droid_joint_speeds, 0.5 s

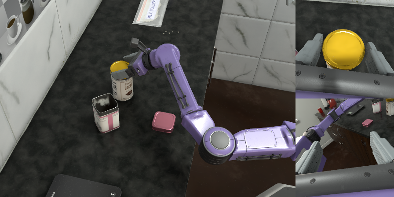R joints 143 46 49 96 47 -79 129, 449 -57 312, -24 96 -17, 95 20 -22, 94. L joints 87 73 108 85 25 78 29, 648 572 139, 68 47 -56, 56 -83 0, 83. Torso joints 617. Camera -249 1019 1056, 58 -36 -73, -52 -86 1

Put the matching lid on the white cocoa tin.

[0.00, 0.00, 0.00, 0.00, 0.00, 0.00, 0.00, 0.00, 0.00, 0.00, -0.01, 0.01, 0.01, 0.01, -0.01, 0.23, 0.000]
